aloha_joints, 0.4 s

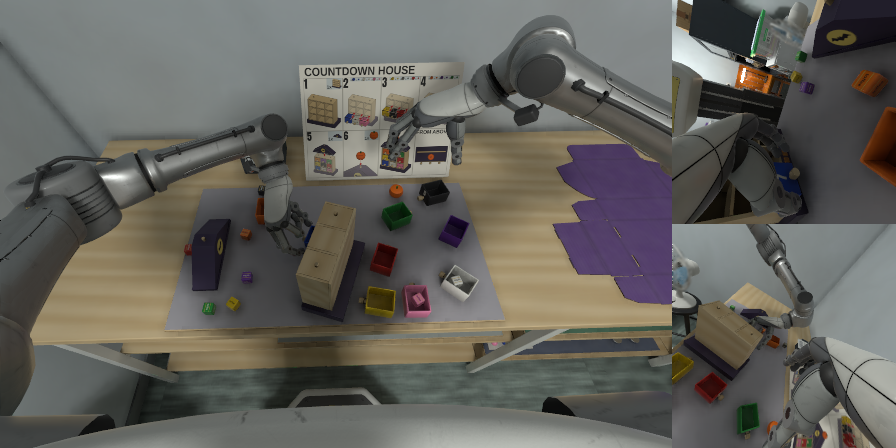R joints 47 63 -39 121 90 -68 -15, 570 -192 260, 0 0 -100, 26 96 0, 104, tips 9 -10 133, 25 112 135, 6 113 135, -11 113 131. L joints 57 34 -64 84 113 -94 -148, 520 65 64, -13 -53 -83, 97 -24 0, 61, tips 12 -12 134, 26 -88 136, 7 -88 136, -12 -46 64. Torso joints 799. Base. Head -2 55. Camera 128 -5 686, 56 -2 -83, -3 -100 0
[0.993, 0.585, -1.126, 1.463, 1.969, -1.640, -2.589, 0.58, 0.012, -0.012, 0.134, 0.026, -0.088, 0.136, 0.007, -0.088, 0.136, -0.012, -0.046, 0.064, 0.822, 1.092, -0.675, 2.105, 1.577, -1.179, -0.257, 1.00, 0.009, -0.010, 0.133, 0.025, 0.112, 0.135, 0.006, 0.113, 0.135, -0.011, 0.113, 0.131, 0.799, 0.000, 0.000, 0.000, -0.034, 0.969]

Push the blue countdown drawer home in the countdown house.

[0.977, 0.589, -1.061, 1.325, 2.010, -1.675, -2.714, 0.58, 0.013, -0.013, 0.134, 0.026, -0.088, 0.136, 0.007, -0.089, 0.136, -0.011, -0.043, 0.070, 0.822, 1.092, -0.674, 2.104, 1.578, -1.180, -0.259, 1.00, 0.009, -0.010, 0.133, 0.025, 0.112, 0.135, 0.007, 0.113, 0.135, -0.011, 0.113, 0.131, 0.799, 0.000, 0.000, 0.000, -0.033, 0.969]
